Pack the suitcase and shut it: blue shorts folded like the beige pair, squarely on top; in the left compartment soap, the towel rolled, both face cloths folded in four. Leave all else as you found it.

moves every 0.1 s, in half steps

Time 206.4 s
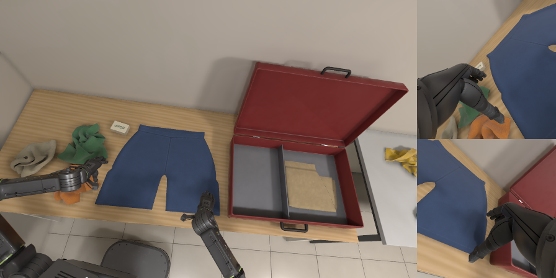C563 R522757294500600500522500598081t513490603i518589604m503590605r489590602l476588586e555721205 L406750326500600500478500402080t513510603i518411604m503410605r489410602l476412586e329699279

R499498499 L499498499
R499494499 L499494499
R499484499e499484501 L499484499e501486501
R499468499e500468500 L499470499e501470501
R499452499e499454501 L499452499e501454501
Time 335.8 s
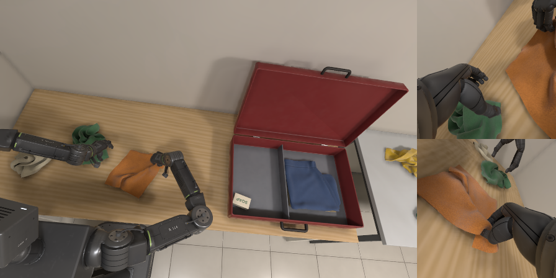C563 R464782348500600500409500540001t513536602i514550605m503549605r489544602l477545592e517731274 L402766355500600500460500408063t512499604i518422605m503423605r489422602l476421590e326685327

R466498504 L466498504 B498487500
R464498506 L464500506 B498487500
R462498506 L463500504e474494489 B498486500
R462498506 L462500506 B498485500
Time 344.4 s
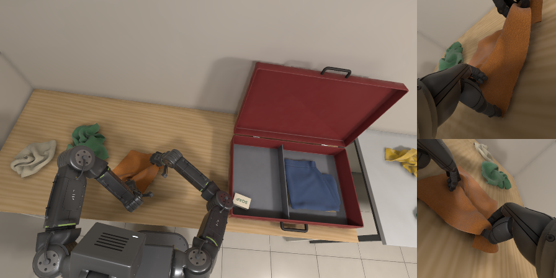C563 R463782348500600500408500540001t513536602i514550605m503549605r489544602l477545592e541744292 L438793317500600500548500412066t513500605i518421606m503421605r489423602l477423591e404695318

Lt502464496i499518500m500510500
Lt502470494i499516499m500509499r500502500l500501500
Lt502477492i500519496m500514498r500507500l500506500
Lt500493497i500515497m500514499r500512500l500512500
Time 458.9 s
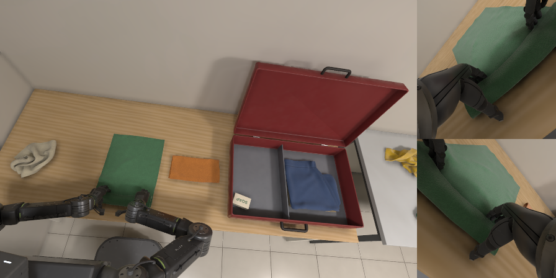C563 R448791300501599487498513599081t513493604i517586605m503587605r489586602l477584588e517726256 L403791303498599487482487403080t513507604i518414605m503414605r489414602l477416588e326730271

Ri501500501
Rm500497500 Li500501500
Lm501503500
hold
hold
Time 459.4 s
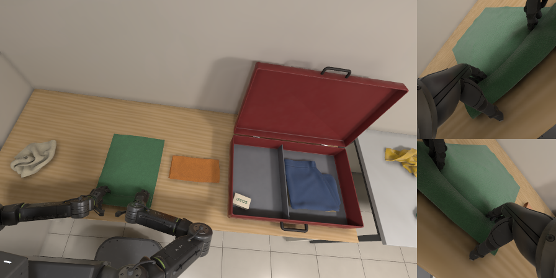C563 R447791300501599487498513599080t513493604i518585605m503585605r489586602l477584588e517726256 L403791303498599487482487403080t513507604i518415605m504415605r489414602l477416588e326730271

hold
R500490500m501498501 L499490499500500500500
R500478500503500500500 L500478500503500500500
R500468503506500500500 L499468501504500499500m500502500
R500462500508500500500m500501500 L499462501507500499500m499500500
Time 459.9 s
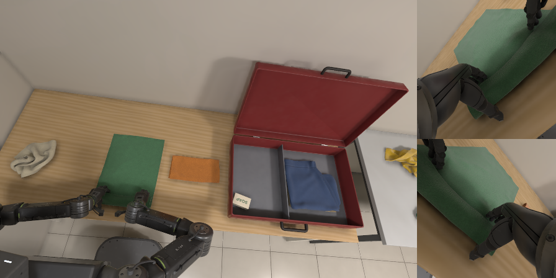C563 R448789300500599488498512599079t513493604i518586605m504584606r489586602l477584588e518725256 L403789303498599488482488402079t513507604i518415605m504416605r489414602l477416588e325730271

R500460500514500501500 L499460499514500498500i500499500m499498500
R499458496521500502500 L499458496521500497500
R499458490527500503500 L502458490526500495500
R499458484530500500500 L501458486528500496500
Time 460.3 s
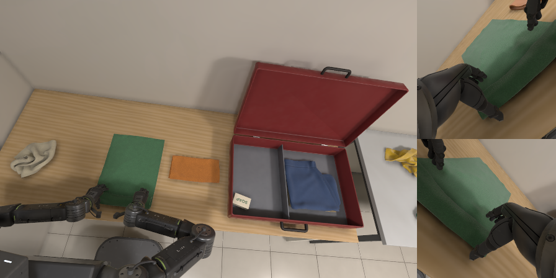C563 R448782300500600498498502600080t513493604i518586605m504585606r489586602l477584588e520724255 L403782303500600498482498402080t513507604i518414605m503414605r489414602l477416588e323729270

R497460479530498500500 L502462479530500494500e491522454
R497464476530498500500 L501464475528500496500e493536430
R496468469528498501500 L501468469528500496500e496542419
R494472464528498501500 L500470465528500496500e496534425
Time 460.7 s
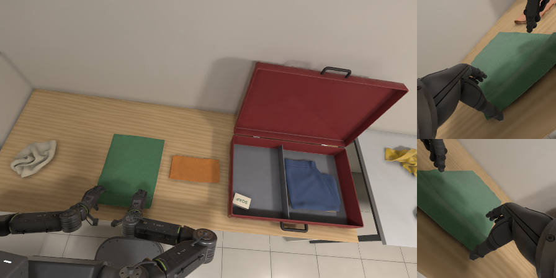C563 R447776298500599514497486599080t513493604i518586605m504585606r489586602l477584588e521725251 L403776300503599514482514403080t513507604i518414605m503414605r489414602l477416588e322733261

R493474463528500501500e503518453 L503474462528500496500e494530429
R493474463528498501500e501524442 L503474462528500496500e497524429
R494474462528500501500e501526434 L503474462528500496500e499522428
R496476463527498503500e500522435 L502476463527500494500e499520428
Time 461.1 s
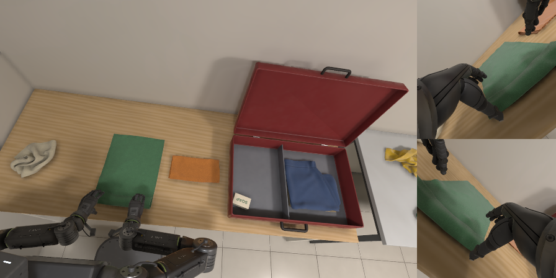C563 R446772292499596529496471596080t513493604i518586605m504585606r489586602l477584588e522728242 L403772295505596529482529406080t513507604i518414605m503414605r489414602l477416588e321737250

R497484473520500501500e500516453 L501482472520500495500e499514446
hold
hold
hold
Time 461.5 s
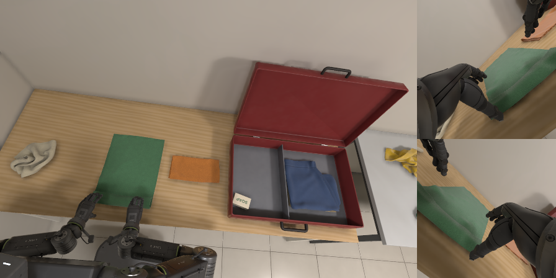C563 R446770289498593537496463593080t513493604i518586605m504585606r489586602l477584588e522730237 L404769292507593537483538409080t513507604i518414605m503414605r489414602l477416588e321739243

hold
hold
R499498496
hold
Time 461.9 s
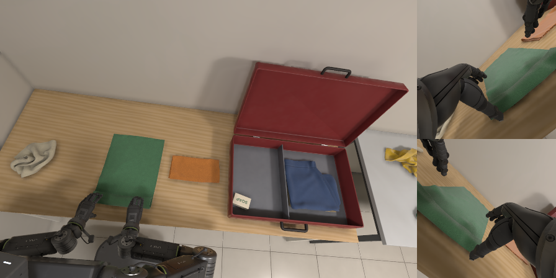C563 R446770289499593537496463593080t513493604i518586605m504585606r489586602l477584588e522730237 L404770292507593537483538409080t513507604i518414605m503414605r489414602l477416588e321739243

Lt515491502i501494498m500497500r500499500
Lt539470497i502485493m500486498r500493498l499497499
Lt549445483i504473483m500470491r499483494l497495497
Lt534429466i504474482m501463483r497475489l493487490
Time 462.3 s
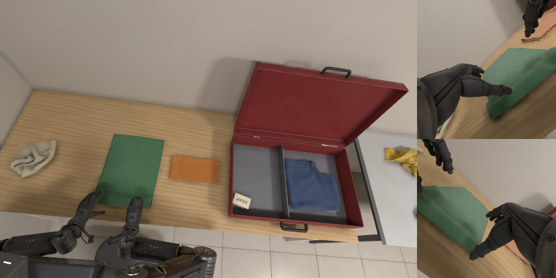C563 R446770289499593537496463593080t513493604i518586605m504585606r489586602l477584588e522730237 L404770292507593537483538409065t557472598i520395595m503393602r489403599l475413586e321739243

Lt501432461m501476487r496471481l492486489
Lt486455472m501489491l493487488
Lt484477486i500497496m500494494l496493492
Lt491491494i500498497m500495495
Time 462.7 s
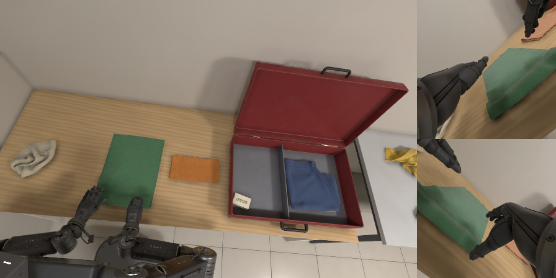C563 R446770289499593537496463593080t513493604i518586605m504585606r489586602l477584588e522730237 L404770292507593537483538409025t551415564i522382585m504373588r485379582l468399575e321739243

Lt495496498i500497496r500499499l499498497
Rt514508502i500506498m500503499r500501500 Lt497498500
Rt540532496i502517492m500514498r500507499l499503499 Lt498499500
Rt550557482i504529482m500528492r498519494l497505497
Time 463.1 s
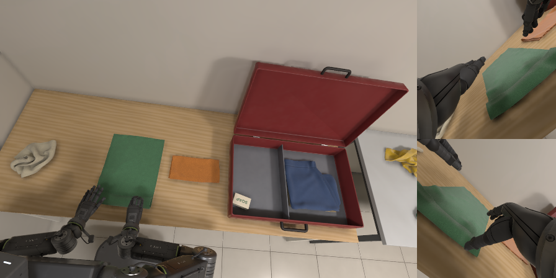C563 R446770289499593537496463593073t538508605i519595602m504593605r489590601l476586587e522730237 L404770292507593537483538409025t547413563i522380581m504371586r485378582l467399575e321739243

Rt534573465i504528480m500536485r497527487l492514489
Rt499569460i503519485m500529483r497524485l492514489 Lt501500500
Rt483545473m500514490r498515489l493513488
Rt482522487i501503496m500507493r499508493
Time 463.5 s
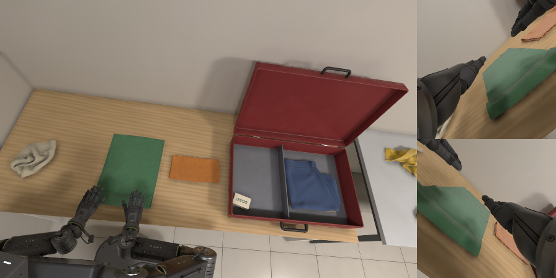C563 R446770289499593537496463593026t553583564i522618585m504626589r486617586l468601575e522730237 L404770292507593537483538409025t548413562i522380581m504371586r485378582l467399574e321739243

Rt491506497i500500499r499505495l498503496
Rt496502500r499504496 L500500497t499499500
R501508499t498501500i500503496e501508499 L500508497e503510500
R501522499e501522499 L500522497e501524501
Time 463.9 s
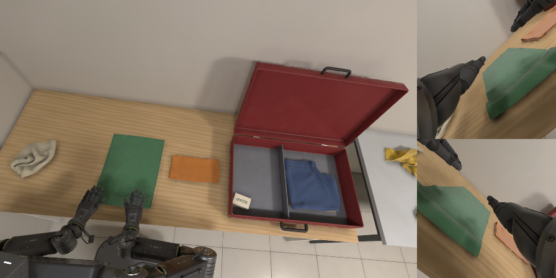C563 R446770289499593537496463593023t547587563i522616586m504629586r485622582l467601574e522730237 L404770292507593537483538409024t547413562i522380581m504371586r485378582l467399574e321739243

R500542497e501540499 L500540497e501542501
R499558499t501500499e499552499 L500558500e501552499
R499564499e499556499 L500566500e501556499
R499564499t500500499e499556499 L499564499e501556499
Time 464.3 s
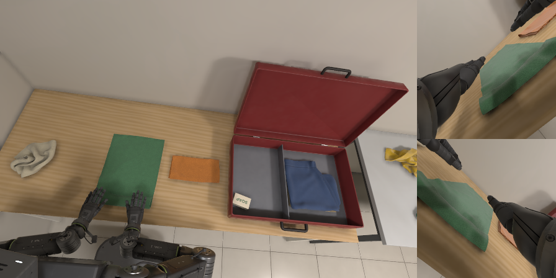C563 R446779289499593537496463593024t547587562i522618585m504629586r485622582l467602574e522737236 L404779292507593537483538409024t547413562i522380581m504371586r485378582l467399574e321746243

R499558499t499500500l500502498e501556499 L499558499e501556499
R499558499e501556499 L499556499e501556499
R499554499e501554499 L499554499e500556500
R500552497e501554499 L500552497e501556501
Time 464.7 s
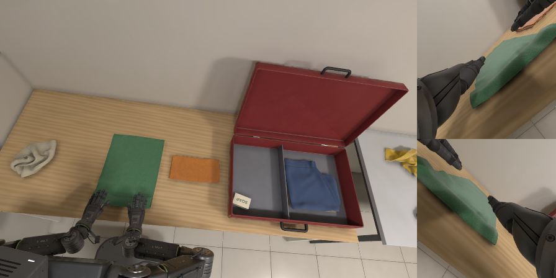C563 R446789289498593537496463593024t546587562i522618585m504629586r485622582l467603572e521747236 L404789292507593537483538409024t547413562i522380581m504371586r485378582l467399574e321755242

R500548497l500500499e503554500 L500548497e501556501
R501536499e503548503 L500536497e500552503
hold
Rl499500500
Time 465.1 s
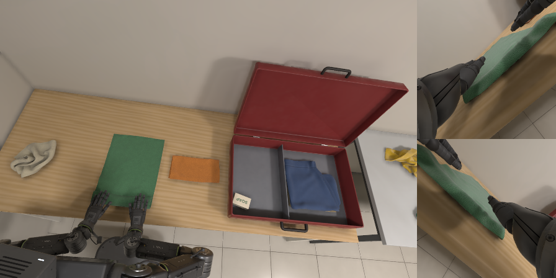C563 R446794289499593537496463593024t546587562i522618585m504629586r485622582l467602574e522755237 L404794292507593537483538409024t547413562i522380581m504371586r485378582l467399574e321764243

R499502499l499500500
hold
Rl500501498
hold
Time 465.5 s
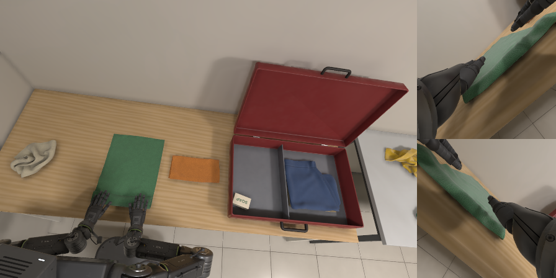C563 R446795289499593537496463593024t546587562i522618585m504629586r485622582l466602574e522755237 L404794292507593537483538409024t547413562i522380581m504371586r485378582l467399574e321764243

hold
R500502506503500500500i500499500 L501504507503498500500
R499508514506500500500i500502497e495506494 L502510517e509506495
R500512524507500502500e492510491 L502514526506496500500e513510491
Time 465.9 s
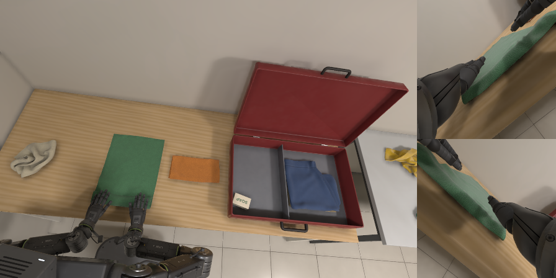C563 R446795291498592539496461592023t546587562i522617586m504629586r485622582l467601574e521755237 L404795294507592538484539409024t547413562i522380581m504371586r485378582l467399574e322764243

R499516528507502502500e491512490 L502516528507496499500e513512488
R500516530508502500500e489512491 L503516530510496499500e515512486
R500516530508502500500e486514491 L503516530510496499500e518512487
R499516523e488512490 L500518524e516510485
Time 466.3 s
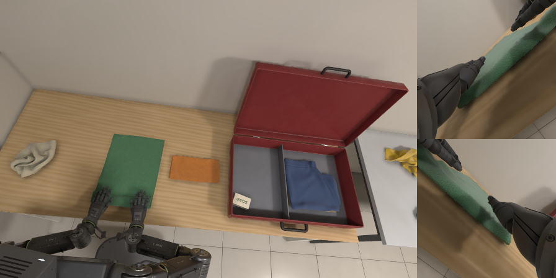C563 R446798296499590543497457590024t546587562i522618585m504629586r485622582l467601574e520757235 L404798299506590542486543411024t547413562i522380581m504371586r485378582l467399574e324766241

R501516516e489512485 L499518514e512510484
R500516506503500500500e491512484 L500518506e508508485
R500516503e491512481 L499516501e506504489
R499516501e491510481 L500516500e503502494
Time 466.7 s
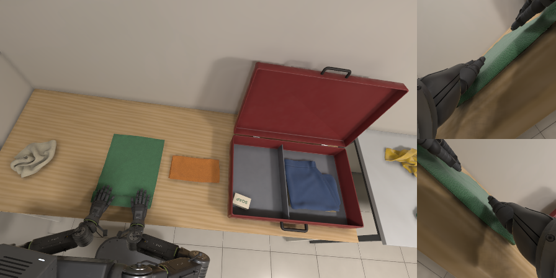C563 R446801298498590544498456590024t546587562i522618585m504629586r485622582l467602574e518759233 L404801300506590543486544411024t547413562i522380581m504371586r485378582l467399574e325768238

R499516501e491510481 L500516500
R500512506 L501512507
R501508516 L501506516
R502502523 L500502524
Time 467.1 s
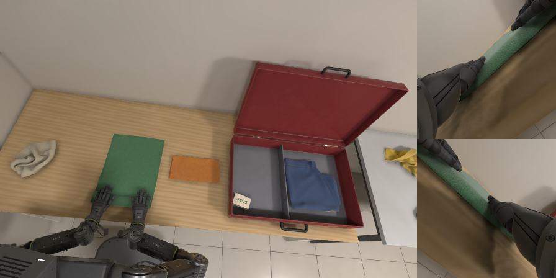C563 R446803299498590544497456590024t546587562i522618585m504629586r485622582l467602574e517760231 L405803302506590543486544411024t547413562i522380581m504371586r485378582l467399574e326768239

R502500528i500499500 L502500528
R502498528i501502497 L502500528
R500498530 L502498528
R502498528l500500499 L502500528
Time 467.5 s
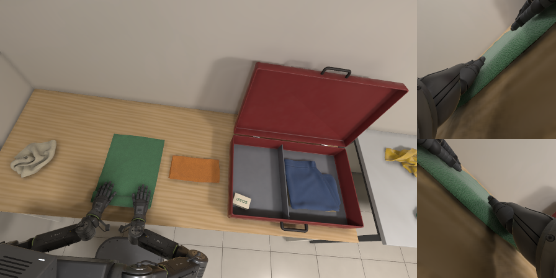C563 R446803304498590544497456590023t546587562i522617585m504629586r485622582l467602573e516761233 L405803307506590543486544411024t547413562i522380581m504371586r485378582l467399574e327768241

R502498528i500503496 L500498530
R502498528 L500498530
R502498528l500500499 L500498530
R500500530l500503497 L502498528
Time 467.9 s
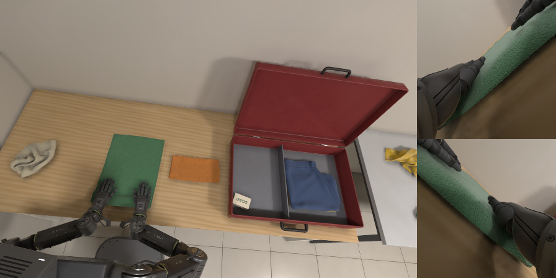C563 R446803309498590544498456590024t546587562i522618585m504629586r485622582l467600576e515761236 L405803312506590543486544411024t547413562i522380581m504371586r485378582l467399574e328768244

R500498530 L502498528
R500498524 L502498523
hold
hold
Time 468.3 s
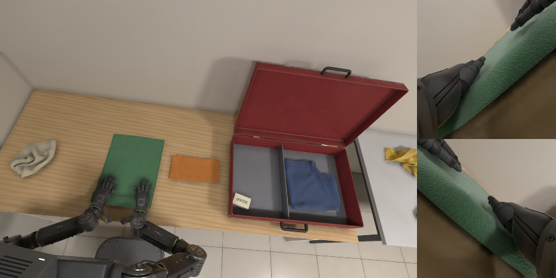C563 R446803313498590544497456590024t546587562i522618585m504629586r485622582l467603572e514761238 L406803316506590543486544411024t547413562i522380581m504371586r485378582l467399574e329768246

Rl500500499
hold
hold
R502494485l499500500 L496494484e493496498
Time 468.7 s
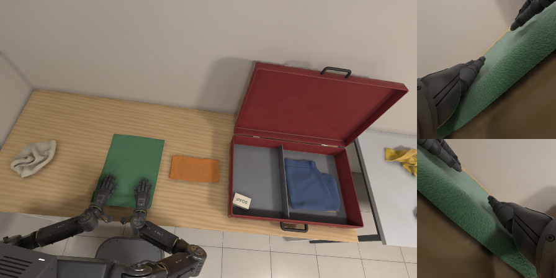C563 R446803313498590544498456590024t546587562i522618585m504629586r485622582l467602574e514761238 L406803316506590543486544411024t547413562i522380581m504371586r485378582l467399574e329768246

R503490470 L493488471e486494491
R503484459 L490484460e482494484
R503484453i500499500l500501498 L493484454e484496480
R502488449i500502497 L494488449
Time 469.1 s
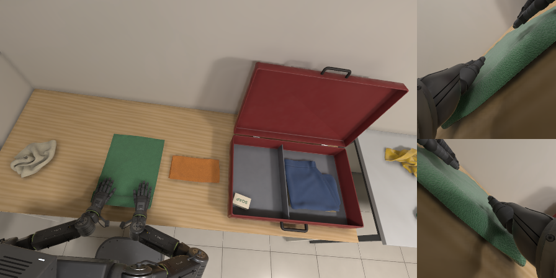C563 R447801307498590544497456590023t546587562i522617586m504629586r485622582l466602573e516760235 L404801310506590543486544411024t547413562i522380581m504371586r485378582l467399574e327767244

R501494445l500500499 L495494445
R500498441l500500499e511494474 L494498440
R497498438l500500499 L494498437e492500453
R497500438l500502497e504498461 L494500437e495502442
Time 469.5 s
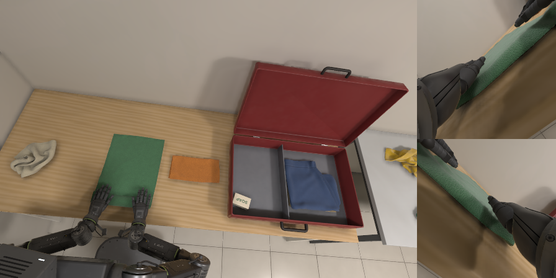C563 R447800297498590544497456590024t546587562i522618585m504629586r485622582l467600576e518759230 L403800300506590543486544411024t547413562i522380581m504371586r485378582l467399574e325767238

R497500438e501504448 L494500437
R498500436e499502443 L497500438
R498500439e499500443 L495500439e497496446
R499504452e496500452 L498504453e501498448
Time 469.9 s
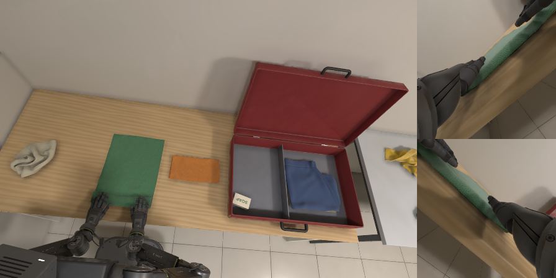C563 R446800288498590544498456590024t546587562i522618585m504629586r485622582l467601575e518759222 L402800290506590543486544411024t547413562i522380581m504371586r485378582l467399574e324767230

R498508469e494502462 L497508467e505500455
R498510480 L498510480
R499512487 L498512486
R499512490 L499512490
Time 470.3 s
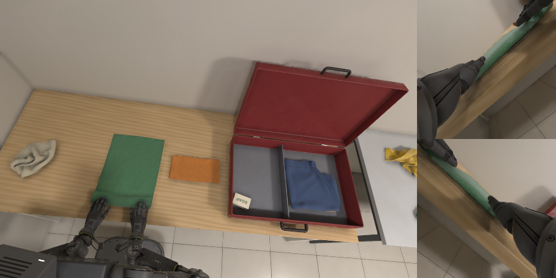C563 R446802284498590544497456590024t546587562i522618585m504629586r485622582l467601574e518760217 L402802287506590543486544411024t547413562i522380581m504371586r485378582l467399574e324767224

R500510494 L499510496
R500510497 L500510497
R500510500i500499500 L500510500
R500506508i501502497 L501506507
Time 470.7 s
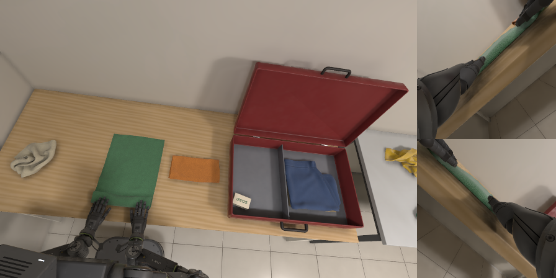C563 R446804284498590544497456590023t546587562i522617586m504629586r485622582l467601574e517760216 L402804287506590543486544411024t547413562i522380581m504371586r485378582l467399574e324767223

R501502516 L501504516
R501500521 L501500521
R500500524i500503496 L500500524
R500500524 L502498526
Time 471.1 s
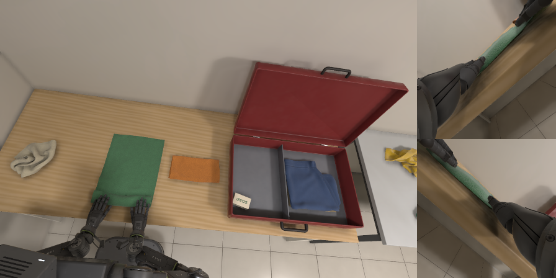C563 R446804287498590544497456590024t546587562i522618585m504629586r485622582l467602574e517760218 L402804290506590543486544411024t547413562i522380581m504371586r485378582l467399574e325767225

R502500526 L502500526
R502498526 L502498526
R502498526 L500498524
R500498524 L500500524
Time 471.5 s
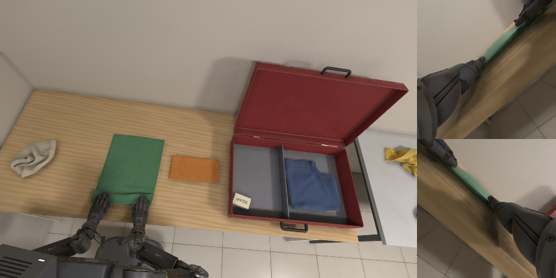C563 R447804291498590544498456590024t546587562i522618585m504629586r485622582l467602573e516761220 L403804294506590543486544411025t547413562i522379581m504371586r485378582l467399574e326768227

R500500524l499501498 L500500524
R500500524l500500499 L499500525
R502500526i500499500 L500500524
R502498526i500502497l500500499 L500500524
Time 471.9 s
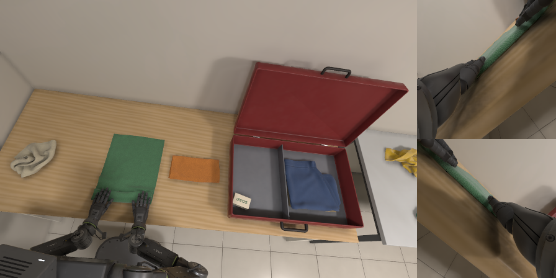C563 R447804296498590544497456590023t546587562i522617586m504629586r485622582l467601575e516762222 L403804298506590543486544411025t547413562i522379580m504371586r485378582l467399574e326768229

R500498524l499502497 L502500523i500501501
Ri501504494 L501498518
R500500508i501504494
Ri501503496
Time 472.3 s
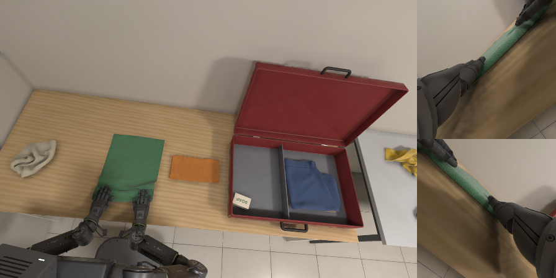C563 R447804298498590544498456590024t546587562i522619583m504629586r485622582l467601575e515762224 L403804301506590543486544411024t547413562i522380581m504371586r485378582l467399574e327769231

Ri500499500
Ri500499500
Ri500499500l500502497
Ri500504495
Ri500505494
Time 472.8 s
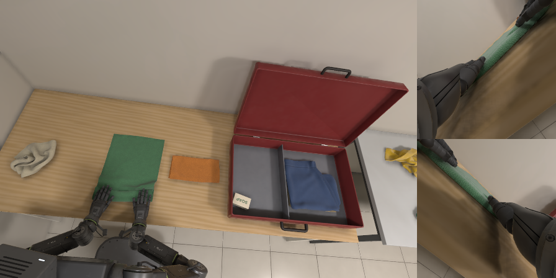C563 R447804298498590544498456590023t546587562i522617586m504629586r485622582l467601574e515762224 L403804301506590543486544411024t547413562i522380581m504371586r485378582l467399574e327769231

R499494499i500505493 L500496497e498494504
R499482499i500503496e503482506 L500484497e498482504
R499464499i500499500e503464506 L499466499e498466504
R501448499e504452504 L500446500e500452503
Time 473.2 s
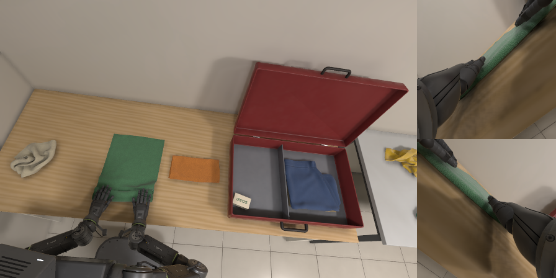C563 R447801298498590544497456590024t546587562i522619584m504629586r485622582l467601574e516760224 L403802301506590543486544411024t547413562i522380581m504371586r485378582l467399574e327767232

R501436499e501444501 L500436500e499446501
R500434500i501503496e501444501 L499432499e500444500
R499438499e500444500 L499438499e500444500
R499442499e500444500 L499442499e500444500
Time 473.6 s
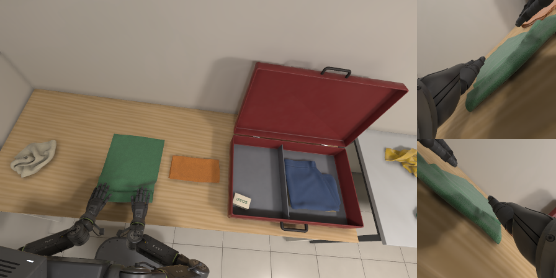C563 R447791298498590544497456590023t546587562i522617585m504629586r485622582l467601574e516751225 L403791301506590543486544411024t547413562i522380581m504371586r485378582l467399574e327758232

R499446499i500503496e500444500 L499448499e501444501
R500458497e497446500 L500458497e503446500
L500474497
hold
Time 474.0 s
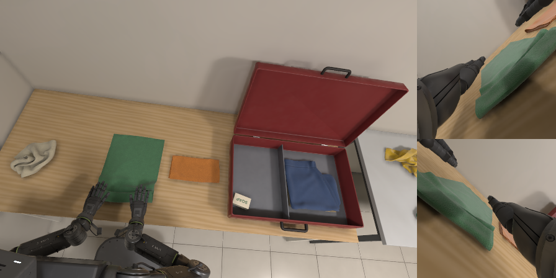C563 R447784298498590544497456590024t546587562i522618585m504629586r485622582l467602574e516742225 L403784301506590543486544411024t547413562i522380581m504371586r485378582l467399574e327749232

R500496500
hold
L500498500
hold
